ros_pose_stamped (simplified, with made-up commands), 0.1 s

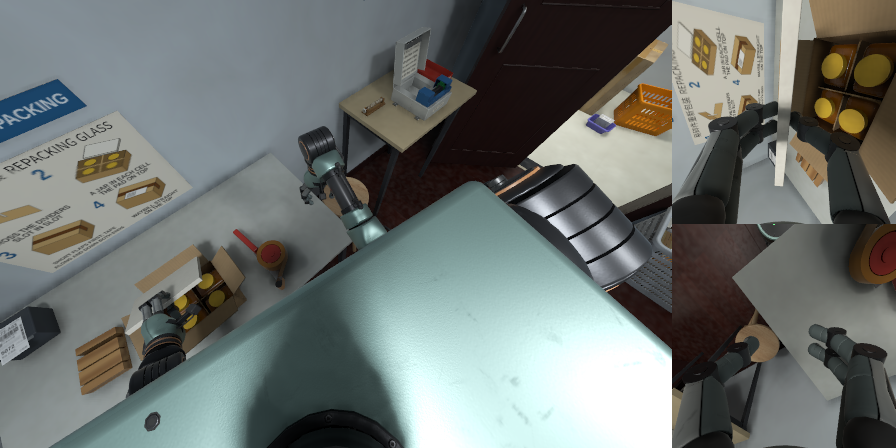R 474 -214 226, 3 1 -100, 35 94 2, 55, tips 0 -37 146, 12 35 146, -12 35 146. L 393 288 266, 81 14 -56, -55 -11 -83, 7, tips 0 12 145, 12 -12 146, -12 -12 146. Base. Camera 104 -34 860, 37 -24 -90, -54 -84 0
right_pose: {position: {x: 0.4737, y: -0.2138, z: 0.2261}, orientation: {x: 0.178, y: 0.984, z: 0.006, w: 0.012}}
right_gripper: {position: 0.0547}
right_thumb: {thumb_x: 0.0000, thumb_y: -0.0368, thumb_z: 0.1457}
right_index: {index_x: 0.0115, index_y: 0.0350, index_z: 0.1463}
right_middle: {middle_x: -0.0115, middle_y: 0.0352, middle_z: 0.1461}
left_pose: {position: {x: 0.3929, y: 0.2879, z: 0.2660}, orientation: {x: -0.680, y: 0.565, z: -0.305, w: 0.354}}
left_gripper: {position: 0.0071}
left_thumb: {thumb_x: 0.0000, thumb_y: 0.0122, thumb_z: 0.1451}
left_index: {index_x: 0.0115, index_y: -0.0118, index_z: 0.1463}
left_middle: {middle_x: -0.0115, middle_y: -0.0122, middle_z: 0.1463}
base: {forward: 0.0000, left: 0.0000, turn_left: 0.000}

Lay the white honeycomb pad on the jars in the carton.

right_pose: {position: {x: 0.4735, y: -0.2132, z: 0.2265}, orientation: {x: 0.178, y: 0.984, z: 0.006, w: 0.012}}
right_gripper: {position: 0.0551}
right_thumb: {thumb_x: 0.0000, thumb_y: -0.0371, thumb_z: 0.1455}
right_index: {index_x: 0.0115, index_y: 0.0350, index_z: 0.1464}
right_middle: {middle_x: -0.0115, middle_y: 0.0353, middle_z: 0.1462}
left_pose: {position: {x: 0.3927, y: 0.2881, z: 0.2610}, orientation: {x: -0.680, y: 0.565, z: -0.306, w: 0.354}}
left_gripper: {position: 0.0000}
left_thumb: {thumb_x: 0.0000, thumb_y: 0.0022, thumb_z: 0.1411}
left_index: {index_x: 0.0115, index_y: -0.0036, index_z: 0.1431}
left_middle: {middle_x: -0.0115, middle_y: -0.0047, middle_z: 0.1430}
